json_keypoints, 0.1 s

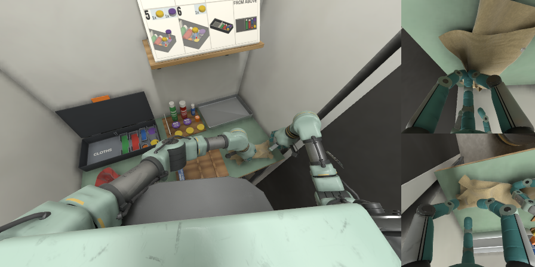R 431 -424 895, 17 1 -98, 42 90 9, 40, tips 0 -28 147, 24 14 146, -24 14 147. L 407 -305 840, 6 -50 -87, 80 54 -25, 0, tips 0 8 148, 6 -5 149, -3 -1 147. Base. Head -5 55. Camera 97 -10 1531, 57 -5 -82, -9 -100 0
{"right": {"points": [410.0, -425.8, 1013.0, 418.1, -451.2, 892.3, 443.2, -397.4, 897.4], "thumb": [0.0, -27.8, 146.6], "index": [23.8, 14.0, 146.1], "middle": [-24.2, 14.0, 146.6]}, "left": {"points": [399.6, -245.2, 943.4, 415.3, -299.3, 837.0, 399.2, -310.2, 842.1], "thumb": [0.0, 8.3, 148.5], "index": [5.8, -5.1, 149.4], "middle": [-3.2, -1.1, 146.8]}, "base": [0.0, 0.0, 0.000], "head": [-0.087, 0.959]}

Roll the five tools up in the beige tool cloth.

{"right": {"points": [409.9, -425.7, 1013.2, 417.9, -451.4, 892.4, 443.3, -397.1, 897.5], "thumb": [0.0, -27.4, 146.6], "index": [24.1, 14.3, 146.2], "middle": [-24.2, 13.6, 146.6]}, "left": {"points": [398.2, -246.1, 941.8, 428.0, -290.7, 830.9, 383.8, -320.6, 844.8], "thumb": [0.0, -18.3, 131.6], "index": [-26.9, 15.7, 121.6], "middle": [23.9, 13.4, 123.4]}, "base": [0.1, 0.1, 0.001]}
